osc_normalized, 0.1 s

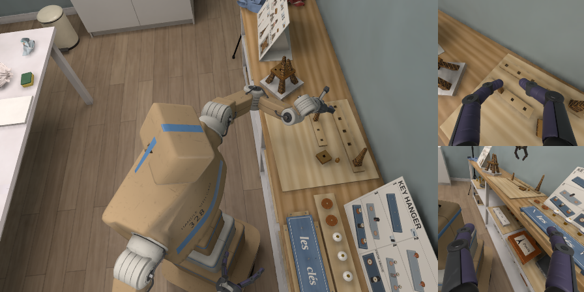R 269 -94 124, 11 94 -33, 98 -5 19, 126, tips 0 -74 146, 0 74 147. L 363 654 221, 29 68 -67, 93 -38 1, 28, tips 0 22 146, 0 -22 147. Base. Camera 387 -290 1381, -28 43 -86, 91 41 -9

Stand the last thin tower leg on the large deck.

[0.000, 0.000, 0.000, 0.000, 0.000, 0.000, -1.00, 0.000, 0.000, 0.000, 0.000, 0.000, 0.000, -0.018, 0.046, -0.046, 0.016, 0.027, 0.118, 0.56, 0.000, 0.000, 0.000, 0.000, 0.000, 0.000, 0.000, 0.000, 0.000]
